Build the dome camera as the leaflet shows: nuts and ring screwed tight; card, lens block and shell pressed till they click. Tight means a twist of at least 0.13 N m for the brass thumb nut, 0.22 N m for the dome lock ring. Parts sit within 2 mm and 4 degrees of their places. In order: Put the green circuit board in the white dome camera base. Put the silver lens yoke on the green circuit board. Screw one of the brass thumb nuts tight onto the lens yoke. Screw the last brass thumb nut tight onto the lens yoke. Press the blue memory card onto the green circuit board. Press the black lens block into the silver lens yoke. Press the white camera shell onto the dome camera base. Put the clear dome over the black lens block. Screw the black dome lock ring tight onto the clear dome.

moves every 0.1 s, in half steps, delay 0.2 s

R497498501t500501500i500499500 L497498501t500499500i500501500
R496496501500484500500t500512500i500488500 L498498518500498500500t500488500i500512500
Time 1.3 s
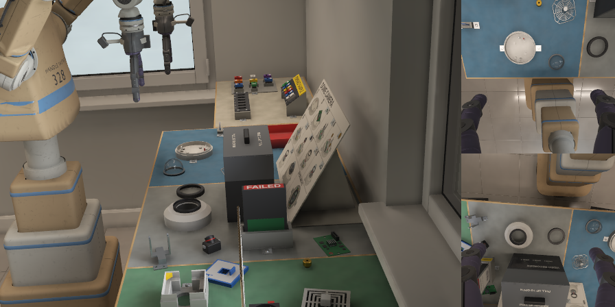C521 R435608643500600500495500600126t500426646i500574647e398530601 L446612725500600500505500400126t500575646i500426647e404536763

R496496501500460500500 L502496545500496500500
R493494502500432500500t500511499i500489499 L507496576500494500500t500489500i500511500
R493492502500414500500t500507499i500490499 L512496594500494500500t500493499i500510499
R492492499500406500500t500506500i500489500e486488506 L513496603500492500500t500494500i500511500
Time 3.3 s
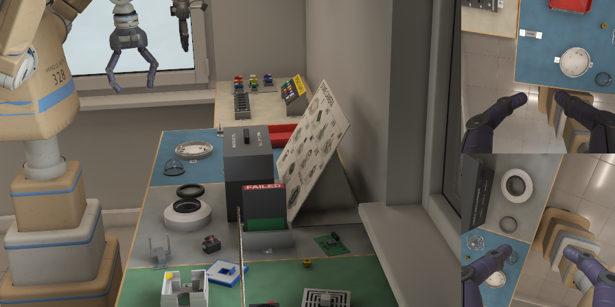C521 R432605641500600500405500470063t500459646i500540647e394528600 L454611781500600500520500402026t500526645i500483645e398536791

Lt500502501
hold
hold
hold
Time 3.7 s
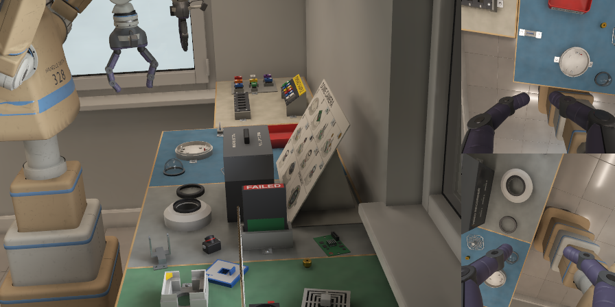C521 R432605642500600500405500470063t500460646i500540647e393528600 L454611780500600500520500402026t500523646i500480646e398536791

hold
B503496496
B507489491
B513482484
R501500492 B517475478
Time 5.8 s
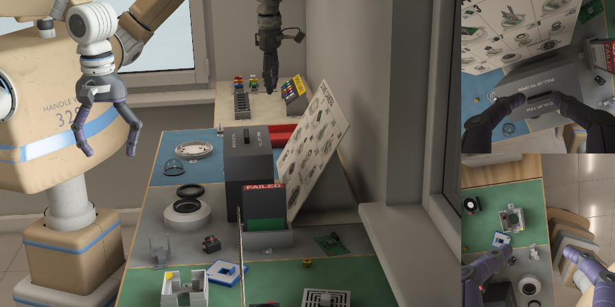C521 R436605523500600500402500518063t500460646i500540647e383528503 L520611636500600500472500404030t500524646i500477646e476536672

B523466470
B518473477
B514479482
B509486488
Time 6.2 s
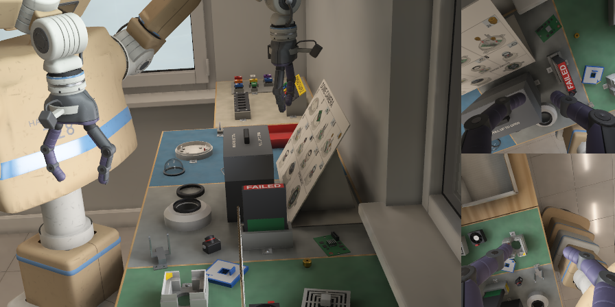C521 R430605497500600500404500528063t500460646i500540647e374528484 L525611600500600500462500407030t500524646i500477646e485536641

hold
hold
hold
hold
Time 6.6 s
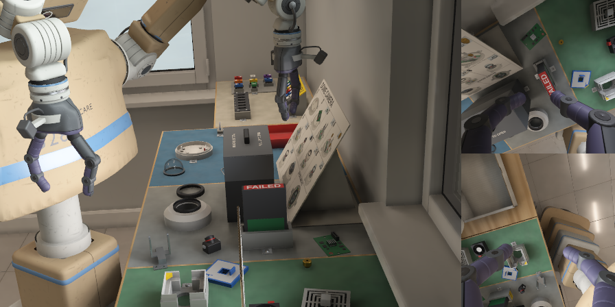C521 R426605488500600500405500532063t500460646i500540647e371528477 L526611588500600500459500409030t500524646i500477646e487536630

hold
hold
hold
hold
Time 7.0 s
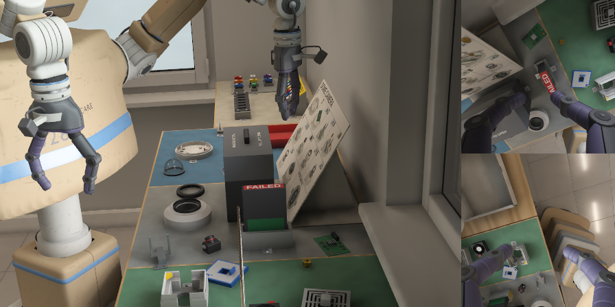C521 R427605489500600500405500531063t500460646i500540647e371528477 L526611589500600500459500409030t500524646i500477646e487536630

hold
R497506501e512522487 L497506501e504514493
R498524499e522552471 L497524501e506532494
R500542500e528576465 L497542501e508548494
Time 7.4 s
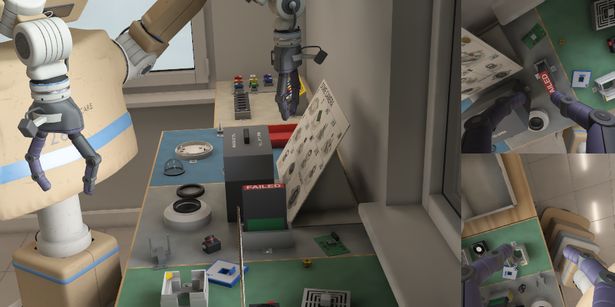C521 R427605489500600500405500531063t500460646i500540647e371528477 L526611589500600500459500409030t500524646i500477646e487536630

R499552502e527582469 L497552501e511556497
R497552501e519570479 L497552501e513558498
R495548503e511556491 L497548503e511556497
R497536503e506544500 L497536501e508550494
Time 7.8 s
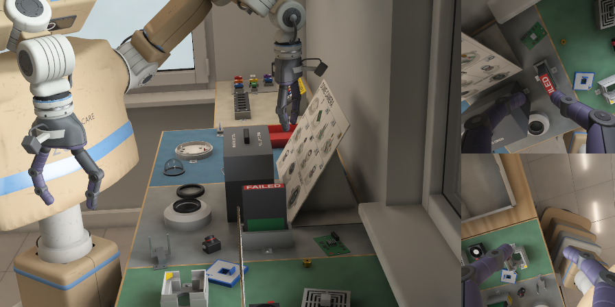C521 R427613488500600500405500532063t500460646i500540647e375541471 L526619588500600500459500409030t500524646i500477646e489544630

R497524503e503534505 L497522501e505542491
L497506501e504524493
hold
R497496501
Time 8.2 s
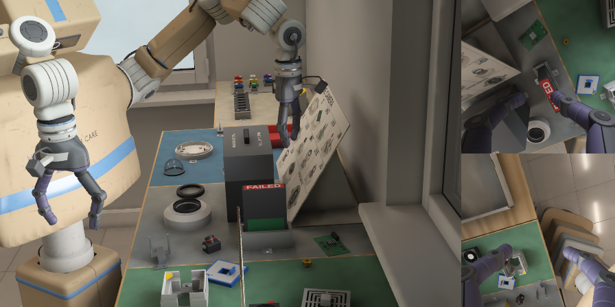C521 R427621489500600500405500531063t500460646i500540647e376551470 L526627588500600500459500409030t500524646i500477646e490554631

hold
hold
L521516492500478500500e505512472
L547534484500452500500e509524446
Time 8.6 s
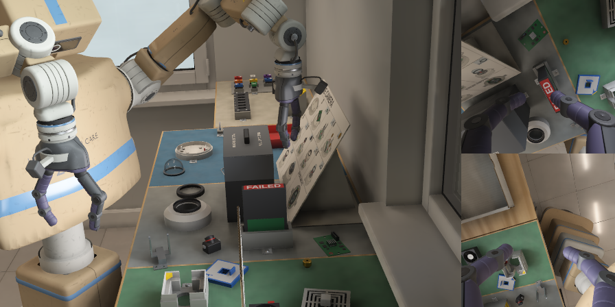C521 R427621488500600500405500531063t500460646i500540647e376551470 L526627588500600500459500409030t500524646i500477646e490555631

L569552474500432500500e517546419
L579562471500422500500
L565580475501428498500
L548596480501442498500
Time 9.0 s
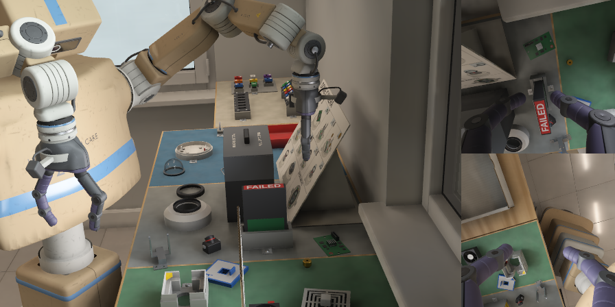C521 R427622488500600500405500531063t500460646i500540647e376551470 L536635585499600500493500400030t500524646i500477646e492560622

L531606489499468497500
L524614497499486497500
L512618502
L504614501
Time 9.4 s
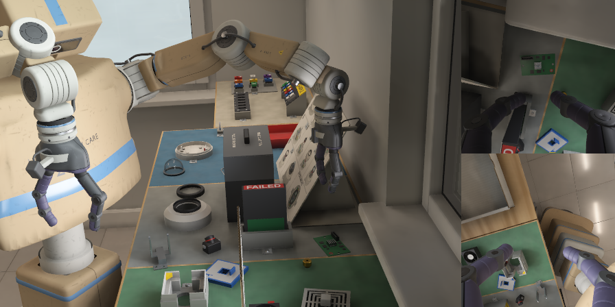C521 R427621488500600500405500531063t500460646i500540647e375551470 L546655581499600500527501404030t500524646i500477646e498577610

L497592501
L497564501e507556492
L497534501e501538490
hold
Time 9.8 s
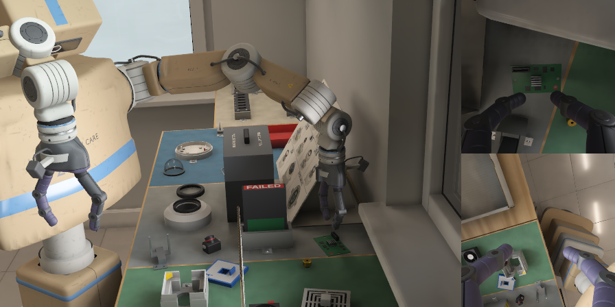C521 R427621488500600500405500531063t500460646i500540647e375551470 L548677581499600500528501404030t500524646i500477646e502590610

hold
hold
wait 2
L494496504
hold
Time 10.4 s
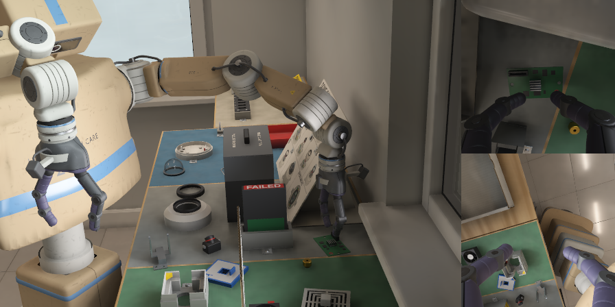C521 R427622488500600500405500531063t500460646i500540647e375551470 L548680581500600500527500404030t500524646i500477646e502594610

hold
hold
L495500503
L497504503
L497508503
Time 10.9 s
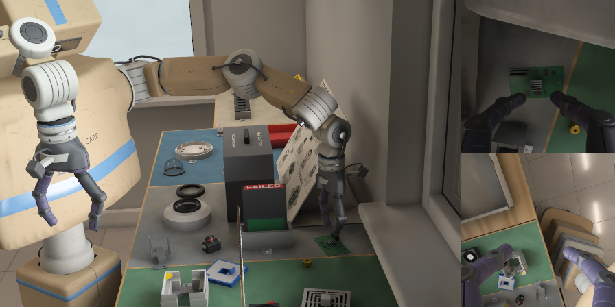C521 R427622488500600500405500531063t500460646i500540647e375551470 L548680581500600500528500404030t500524646i500477646e502594611

L497510503
L496510505
L496508505
L494508504
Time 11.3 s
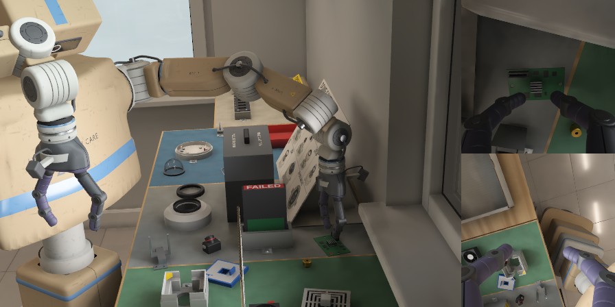C521 R427622488500600500405500531063t500460646i500540647e375551470 L548682581500600500527500404030t500524646i500477646e502595610

L495508503
L497510503500502500500
L497510503
L497508503
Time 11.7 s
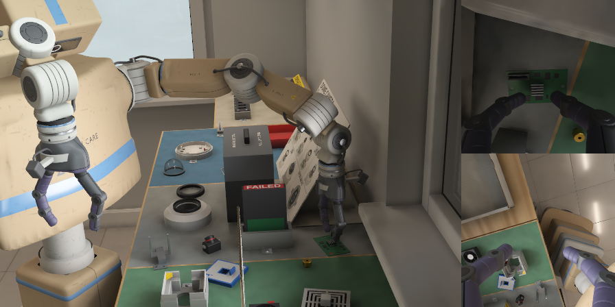C521 R427622488500600500405500531063t500460646i500540647e375551470 L548684581500600500528500404030t500524646i500477646e503597611

L494508504
L495508503
L495510503e497520489
L497510503e495522488
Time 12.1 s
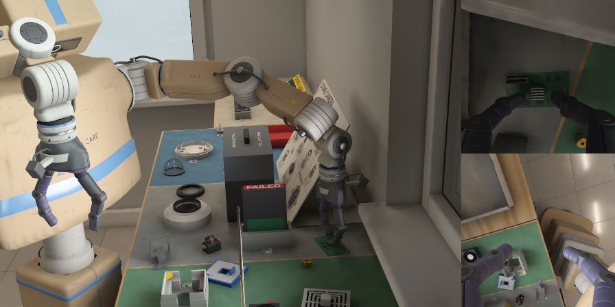C521 R427622488500600500405500531063t500460646i500540647e375551470 L548686582500600500527500404030t500524646i500477646e502599610

L497508503e495518490
L495508503e497516491
L495508503
L495496503
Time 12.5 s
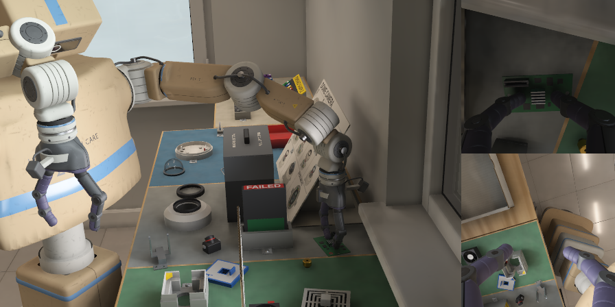C521 R427622488500600500405500531063t500460646i500540647e375551470 L548689582500600500527500404030t500524646i500477646e502601609

Li500500501
hold
hold
hold
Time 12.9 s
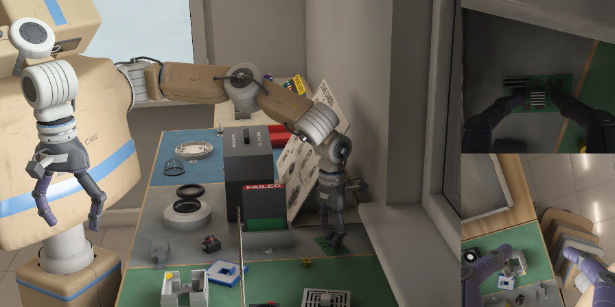C521 R427622488500600500405500531063t500460646i500540647e375551470 L548689582500600500527500404031t500524646i500476646e502602609

hold
Lt500495500i500505500
hold
Lt500495500i500505500
Lt500495500i500505500
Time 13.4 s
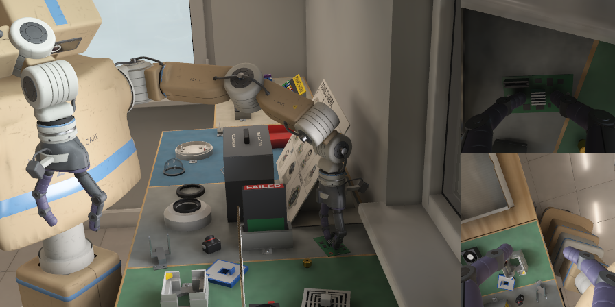C521 R427622488500600500405500531063t500460646i500540647e375551470 L548689582500600500527500404027t500522646i500478647e502602609

Lt500495500i500505500
Lt500498500i500505500
L495498503t500501500i500505500
Lt500496499i500506498
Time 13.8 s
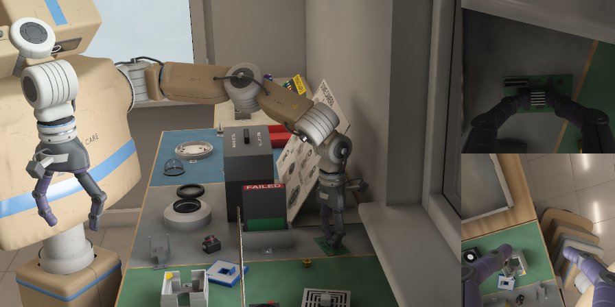C521 R427622488500600500405500531063t500460646i500540647e375551470 L548689582500600500527500404016t500516646i500484647e502602609

Lt500490496i500512495
Lt500484494i500517492
hold
L495498503i500518492
hold
L495500503
hold
hold
L495498503
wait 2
L495482503
L495462503
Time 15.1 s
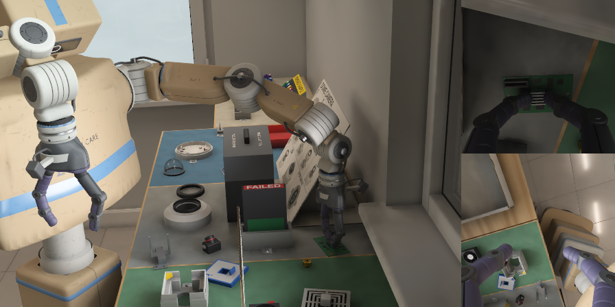C521 R427622488500600500405500531063t500460646i500540647e375551470 L548689581500600500527500404012t500515646i500486646e502602609

L497428503
L497398503
L492378504
L489374503
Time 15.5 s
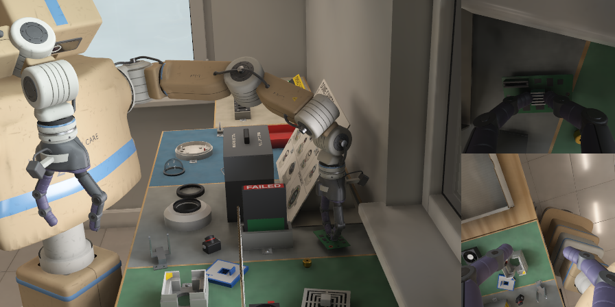C521 R427622488500600500405500531063t500460646i500540647e375551470 L548682581500600500527500404012t500515646i500486646e502597610

L478372503e477422495
L467376506e472412508
L459376516e468406521
L461384531e465416524
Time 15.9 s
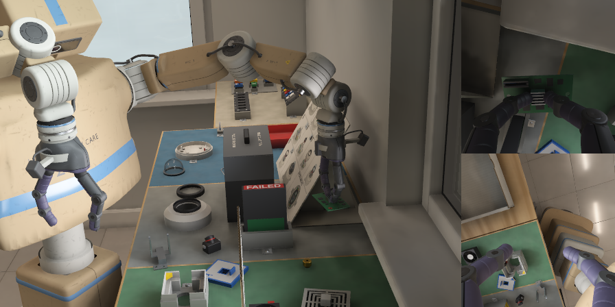C521 R427622488500600500405500531063t500460646i500540647e375551470 L547657581500600500527500404012t500515646i500486646e499581611

L470398555500498500500e472430535
L475410578
L470444602501498503500e482450589
L459478615501498503500e484462621
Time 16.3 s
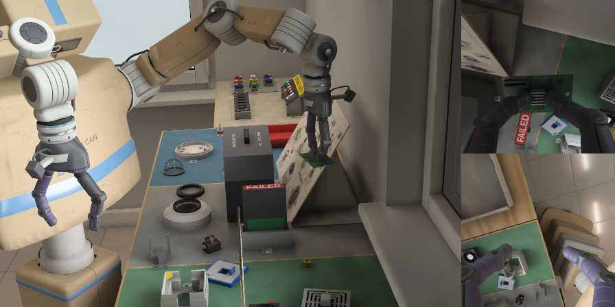C521 R426622488500600500405500531063t500460646i500540647e375551470 L540633587501600500527500404012t500515646i500486646e493562619

L448510616e488486637
L442526608500498500500
L452530585
L463526562502498501500
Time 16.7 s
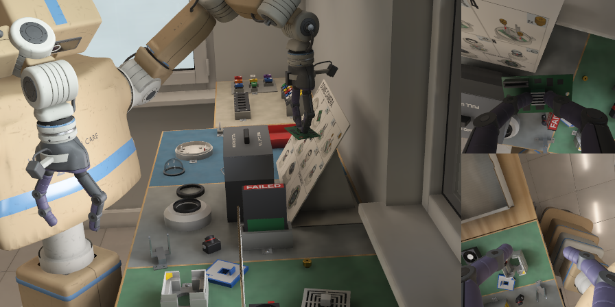C521 R427622489500600500405500531063t500460646i500540647e376551470 L533627609501600500528499404012t500515646i500486646e489554644

L480514531
L491502510
hold
hold
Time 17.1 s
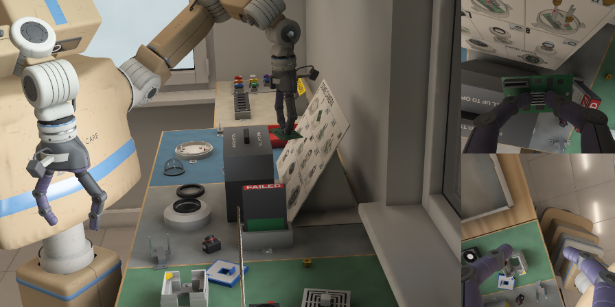C521 R427621489500600500405500531063t500460646i500540647e376551470 L526632623501600500530499404012t500515646i500486646e487558661

B500500501
B497504507
B491510519
B484516534
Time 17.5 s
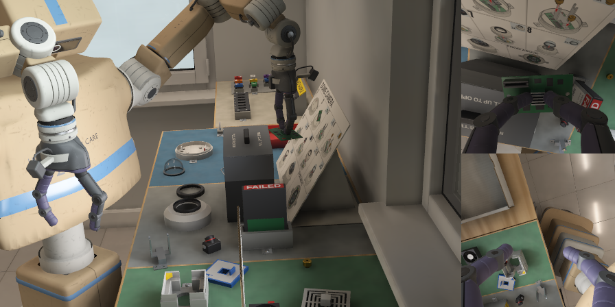C521 R427622489500600500405500531063t500460646i500540647e376551470 L526632623500600500530500405012t500515646i500486646e487558661

B478522547
B472528559
B468532567
B464535575
